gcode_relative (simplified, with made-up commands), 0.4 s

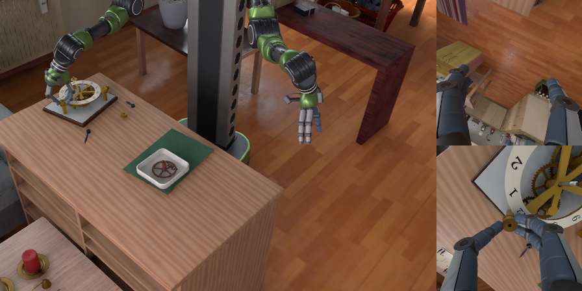R 637 -285 885, -1 0 -100, -82 57 1, 16, tips 0 -18 144, 12 16 146, -12 15 146. L 532 685 1057, 33 34 -88, -94 6 -33, 126, tips 0 75 145, 12 -74 147, -12 -74 147. Base. Camera 1762 930 2073, -67 -32 -67, -46 89 4

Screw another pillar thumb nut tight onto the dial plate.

T1 G91 G1 X-0.3 Y-0.3 Z0.9 A-0.2 B-0.2 C-47.4 S0.6
T1 M100 (thumb) 0.0 6.5 -2.8
T1 M100 (index) 0.0 -5.4 -2.3
T1 M100 (middle) 0.0 -4.3 -1.8
